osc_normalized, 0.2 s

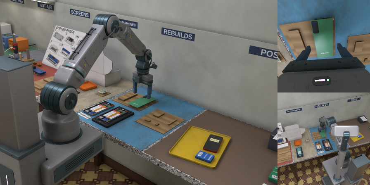R 656 -15 63, -1 -1 -100, -19 -98 1, 92. Base. Camera -716 -830 771, 78 48 -40, 53 -85 3

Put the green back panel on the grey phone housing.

[0.015, -0.003, -0.052, 0.000, 0.000, 0.000, -0.67, 0.000, 0.000, 0.000]
